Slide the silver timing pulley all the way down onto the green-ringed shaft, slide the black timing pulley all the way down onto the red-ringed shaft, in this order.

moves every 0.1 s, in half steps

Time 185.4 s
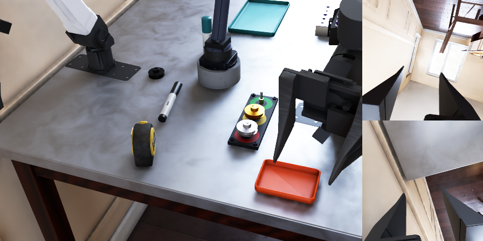C537 R394615428501600502587500452075 L530599364443518420581501442075

L500500500500500500461
L494504508504504500500
L484508521513508499500
L474514539521512496500
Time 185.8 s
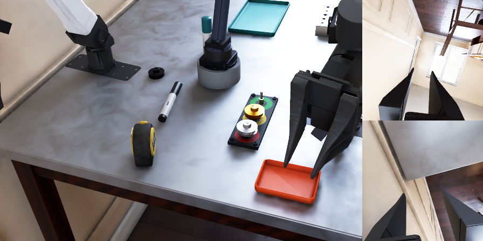C537 R394615428501600502587500451075 L528601367441523423580503440036

L468518554528516495500
L466522564532518492500
L466524568533520490500
L466524575532520487500
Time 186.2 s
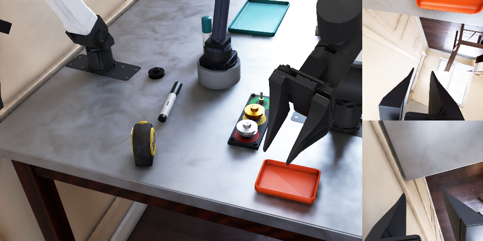C537 R394615428501600502587500451075 L522605377435539435574511433036

L471526577531520483500
L477530579530520480500
L482530582527520477500
L486530583526520474500
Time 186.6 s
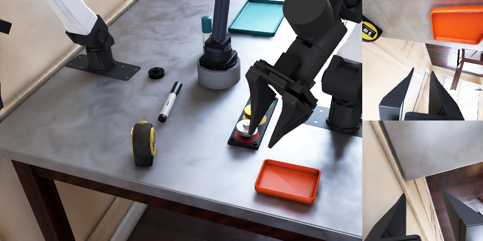C537 R394615428501600502587500451075 L517611393434560454566516427036

L490526583523520473500
L496526581519520471500
L499526578516522468500
L502528575514522467500
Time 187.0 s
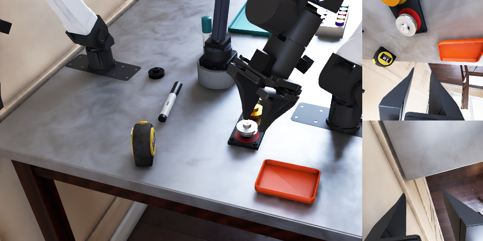C537 R394615428501600502587500451075 L515616409443577472559514421036

L505528570511520465500
L510530568506520466500
L514532563502522466500
L516530553498520469500
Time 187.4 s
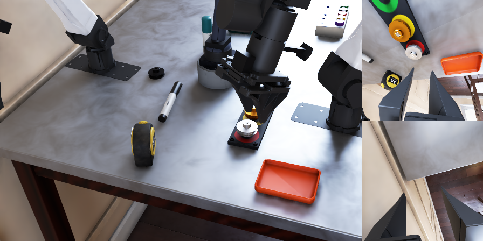C537 R394615428501600502587500452075 L516622421456588481552508415036

L515526537497516472500
L509518519495510482500
hold
hold
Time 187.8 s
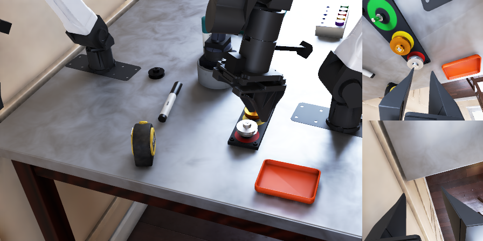C537 R394615428501600502587500451075 L518626426466592483545500411036

L500500500
L489502504500502504500
L478506510500504511500
L473510512499504513500
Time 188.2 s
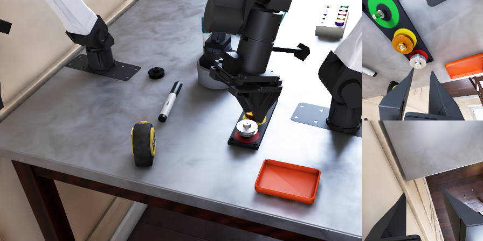C537 R394615428501600502587500451075 L515626427462591483544502410036

L477516512501502509500
L486520507501502507500
L495522502501500503500
L500520500
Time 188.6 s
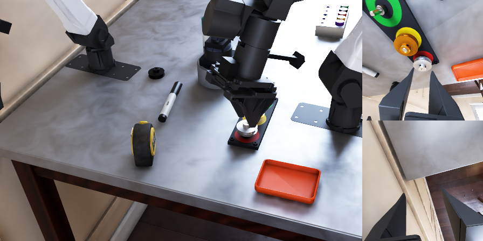C537 R394615428501600502587500451075 L513629428458589483543503410036

L499516502
hold
L499506502
hold
hold
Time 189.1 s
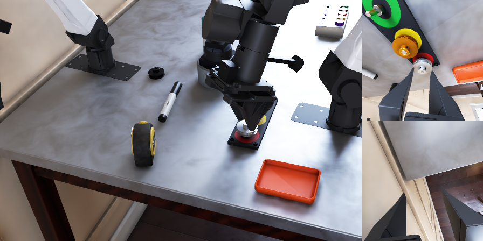C537 R394615428501600502587500451075 L513631428458589483543503410036

L501504503
L502504505502500501494
hold
hold
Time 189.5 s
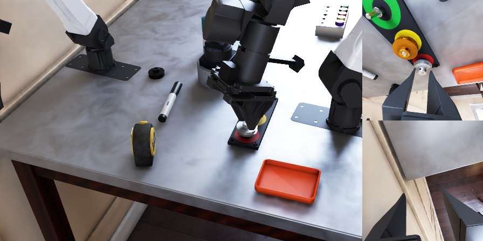C537 R394615428501600502587500451075 L513631428458589484543504410030

hold
L498500504502502501483
hold
L501502503500500500495
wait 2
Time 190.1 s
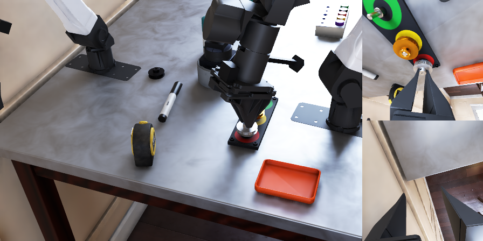C537 R394615428501600502587500451075 L513631428458589484543504410015

hold
L484484502501500509506
L472470503500500515500
L472466503501500513500
L478468506
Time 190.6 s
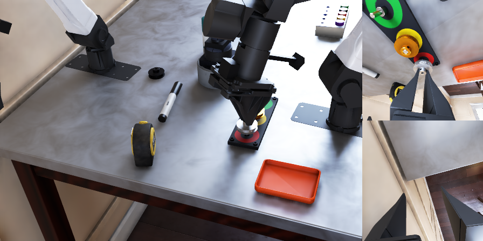C537 R394615428501600502587500451075 L513630428458589483543503410015

L481472505502500510500
L485476504503500508500
L491476505502500505500
L496476505504500502500
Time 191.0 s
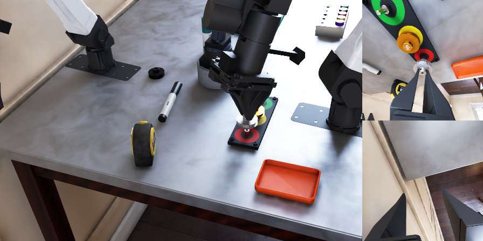C537 R394615428501600502587500452075 L513627428457589483543504410015

L500474504503500499500
L503474503
L504482502
hold
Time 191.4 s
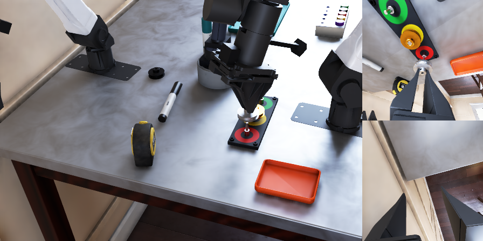C537 R394615428501600502587500451075 L513623429458589484543504410015

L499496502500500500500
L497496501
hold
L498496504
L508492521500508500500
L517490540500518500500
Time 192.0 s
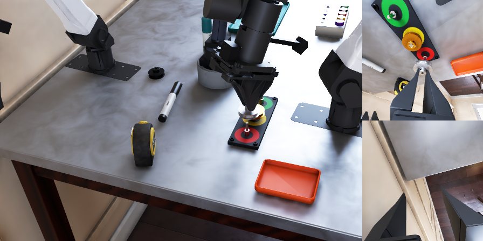C537 R394615428501600502587500451075 L514622430458590485541504409015

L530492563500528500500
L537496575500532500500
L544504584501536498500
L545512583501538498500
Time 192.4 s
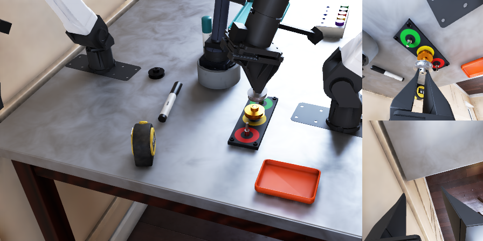C537 R394615428501600502587500451075 L520622446456590496519505402015

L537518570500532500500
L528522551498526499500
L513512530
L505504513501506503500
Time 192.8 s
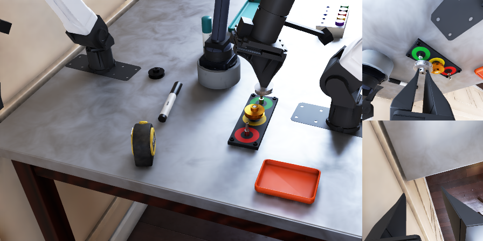C537 R394615428501600502587500451075 L525625456456590503504505400015

hold
L500502500500500500500
L498500499
hold
L499498502501500503500
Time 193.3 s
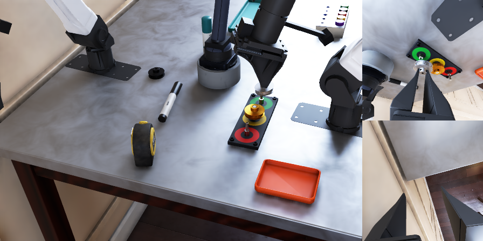C537 R394615428501600502587500451075 L525625455456590503504505400015

L499498508503498514500
L499500513502498525500
L500502511503498523500
L499502508503500514500
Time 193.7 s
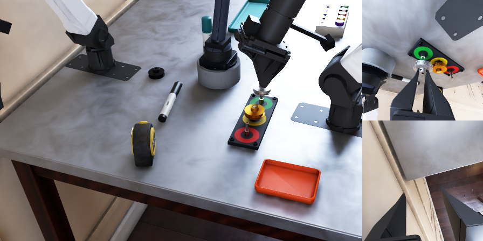C537 R394615428501600502587500451075 L525625457447585503505506400015

L498500506501500507500
hold
hold
hold
L497502501
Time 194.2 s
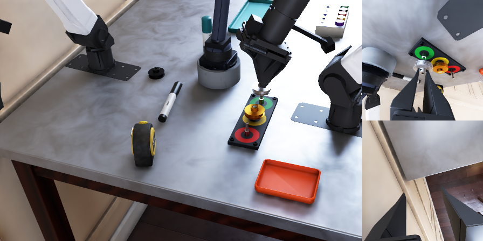C537 R394615428501600502587500451075 L525625458445583503504507400015

L497504501501500503500
L499506502
L500508500
L506512496499500497500
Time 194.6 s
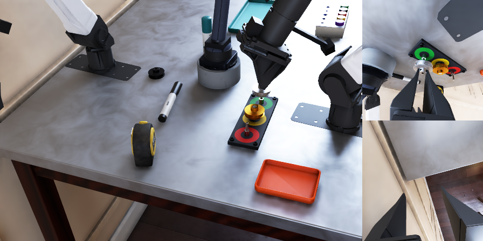C537 R394615428501600502587500451075 L525626458444583504504507400015

L513516490496500494500
L513518490494502493500
L512516488
hold
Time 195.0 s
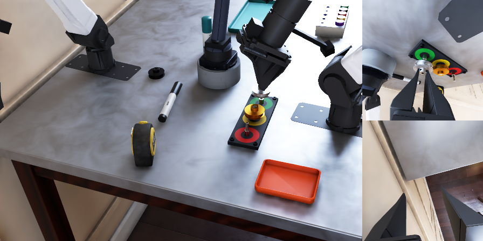C537 R394615428501600502587500451075 L525627458445583504504508400015

hold
L518520484491500490500
L523526482490500487500
L526534481488502486500
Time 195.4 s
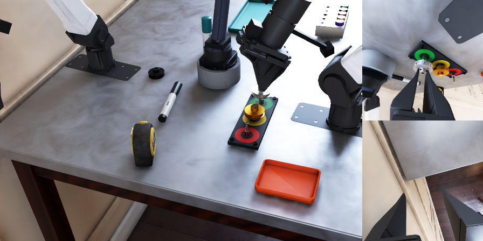C537 R394615428501600502587500451075 L526628458446584504504508400015

L527540477487502486500
L530548471
L532554466489502484500
L537548464486502481500
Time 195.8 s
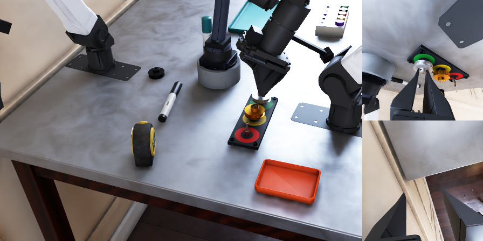C537 R394615428501600502587500451075 L526631458446584506503509400015

L541544461481502479500
L541542461
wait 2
L519522476489500491519
L504504491497500497500
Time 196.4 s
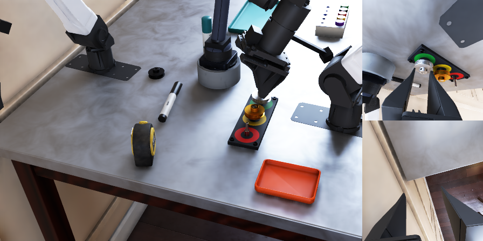C537 R394615428501600502587500451075 L525631458445583506503510401034

L505504493499500497500
L508502497
L508482497
L503458497500502496522
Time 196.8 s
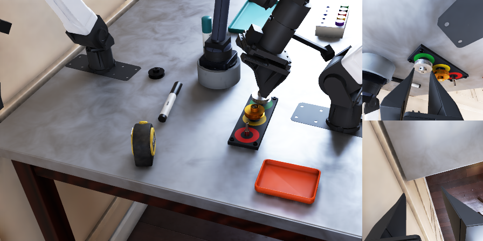C537 R394615428501600502587500451075 L525629458446584506503509400045

L470446498497514497500
L438452497495526496500
L415464500492536494500
L405474507491540496500
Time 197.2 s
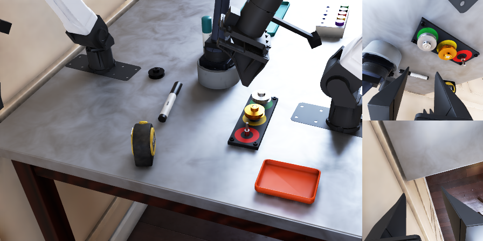C537 R394615428501600502587500452075 L516621457449585511488506401056

L400482514493540497500
L401486516493538497500
L401494523494538498500
L403500528494538498500
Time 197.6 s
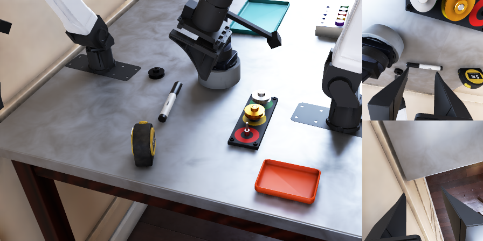C537 R394615428501600502587500451075 L497618460454586520462501408056

L404504535496538498500
L409504544497538501500
L414508552499540502500
L421514562500542504500
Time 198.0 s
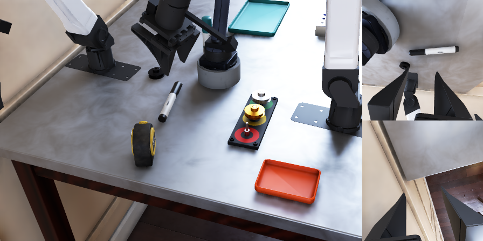C537 R394615428501600502587500451075 L477619470460586532436499423056

L431522570502542505500
L442526579502542505500
L454528587503540508500
L469528591502540510500
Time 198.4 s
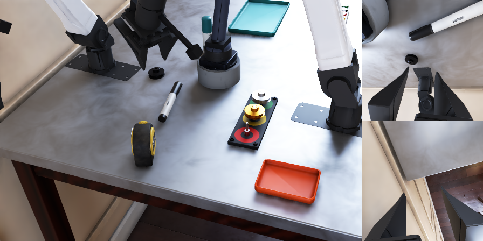C537 R394615428501600502587500451075 L467623484466584543418496443056

L489528580503534508500
L501524564504526506500
L504514537503514503500
hold
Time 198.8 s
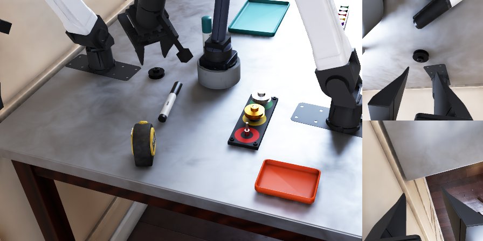C537 R394615428501600502587500451075 L466626495469582549411494455056

L502506505
hold
L503506503500502500496
L507508505502498501500
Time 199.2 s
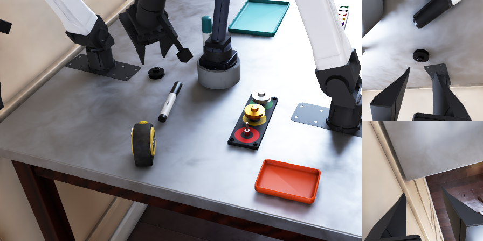C537 R394615428501600502587500451075 L466626495469581549411493455052

L510508507504492500496
L511506505506490501500
L508498506506492502496
hold
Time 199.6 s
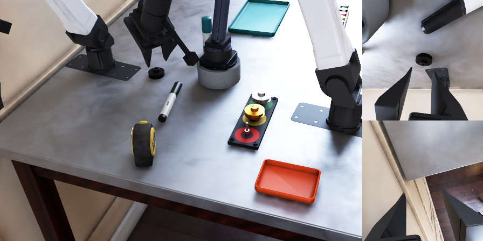C537 R394615428501600502587500451075 L468628496467580550414495450044

L500494504503498503496
hold
L502496501501500503496
L502496501
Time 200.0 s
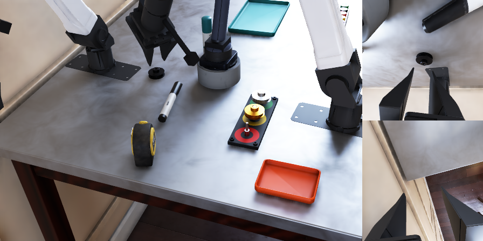C537 R394615428501600502587500451075 L468628496466579550414495450036

L500496500500500500496
hold
L500496504500500500496
L500498504
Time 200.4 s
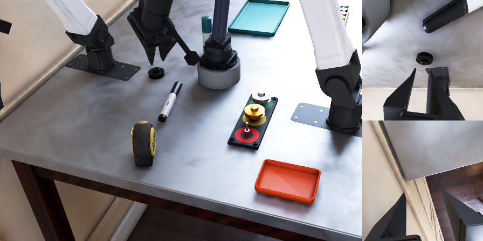C537 R394615428501600502587500451075 L468628496466580550414495450028

L493510506
L490524509500498500500
L492534508
L498534506
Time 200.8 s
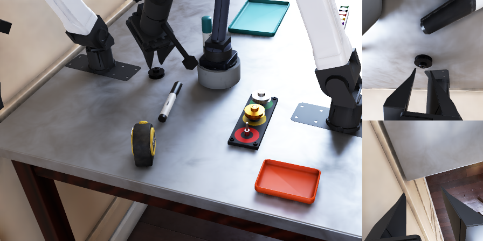C537 R394615428501600502587500451075 L467632497466579550414495449028

L502528501
L503524499499500497500
hold
hold
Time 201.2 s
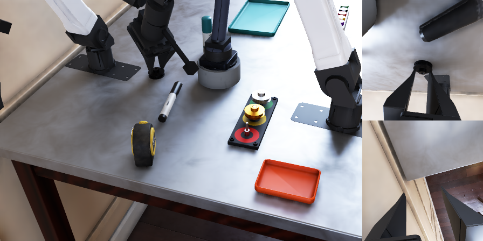C537 R394615428501600502587500451075 L467635497466580550414495449028

hold
L502508501498500499484
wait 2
L500508500501500498495
L500504500
L503490503500500500500
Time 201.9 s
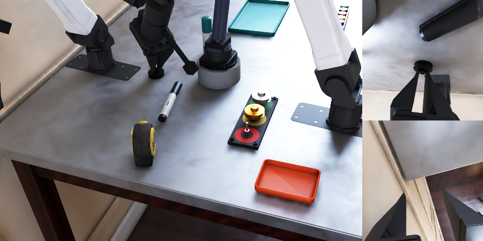C537 R394615428501600502587500451075 L467634497466580550414495449015

L502470501
L495444496
L496424500
L493434501
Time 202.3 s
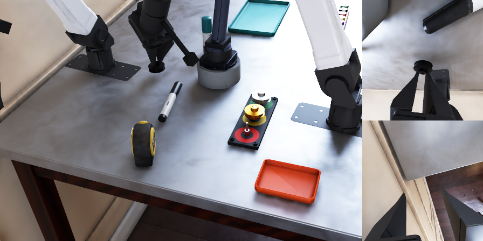C537 R394615428501600502587500451075 L467628496467581549414496449015

hold
hold
hold
L512486477502498501506
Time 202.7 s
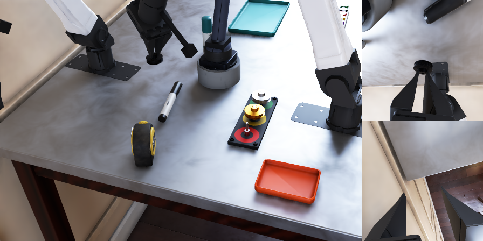C537 R394615428501600502587500451075 L467624496466580549414495449015

L529482454500494500500
L549478427500490500500
L560478417501490503500
L566484407501490503500
